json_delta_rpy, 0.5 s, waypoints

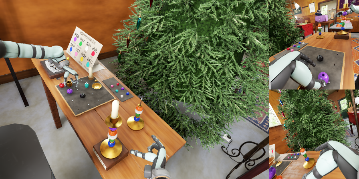R 433 -173 184, 0 93 -38, 100 0 0, 61, tips 13 -11 103, 13 89 104, 5 36 63. L 401 392 52, -38 -49 -79, -79 62 0, 29, tips 13 -11 105, 13 -68 106, 5 -37 62. Base. Camera 172 -323 662, 56 52 -64, 76 -63 15

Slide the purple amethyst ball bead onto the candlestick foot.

{"right": {"position": {"x": -0.3, "y": -0.4, "z": -0.2}, "rotation": {"roll": 0.1, "pitch": 0.0, "yaw": 0.0}, "grip": 0.76, "thumb": {"thumb_x": -0.2, "thumb_y": 0.3, "thumb_z": 0.1}, "index": {"index_x": 0.6, "index_y": 0.2, "index_z": 0.4}, "middle": {"middle_x": 0.0, "middle_y": 0.0, "middle_z": -0.1}}, "left": {"position": {"x": -3.9, "y": 7.8, "z": -5.0}, "rotation": {"roll": 0.0, "pitch": 0.5, "yaw": -2.1}, "thumb": {"thumb_x": 0.1, "thumb_y": -0.6, "thumb_z": -0.1}, "index": {"index_x": 0.0, "index_y": 0.8, "index_z": 0.0}, "middle": {"middle_x": 0.0, "middle_y": -0.2, "middle_z": -0.3}}, "base": {"forward": 0.1, "left": -0.1, "turn_left": 0.0}}
